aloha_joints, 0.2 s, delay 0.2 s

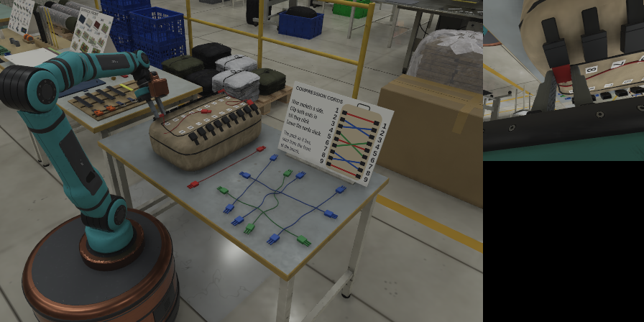R joints -49 -19 125 -29 90 122, 360 182 178, 21 -49 -85, 93 37 1, 22. Camera 107 -1217 884, 34 76 -56, 91 -41 0
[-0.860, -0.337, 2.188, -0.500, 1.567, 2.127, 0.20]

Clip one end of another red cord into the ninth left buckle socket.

[-0.863, -0.336, 2.188, -0.490, 1.561, 2.129, 0.31]
